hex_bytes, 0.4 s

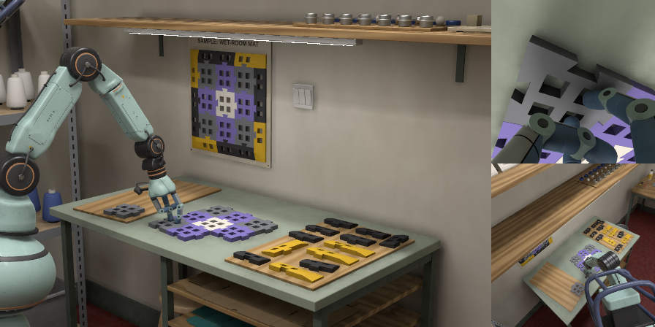R -248 727 2279, 25 97 -2, 76 -18 62, 31, tips 0 28 103, 16 10 145, -21 10 149. Base. Camera 749, 0 23 97, 100 0 0

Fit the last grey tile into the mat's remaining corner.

89B80D6387E384D7BDC9B8008008007CF7D280F7F38137EB800800800
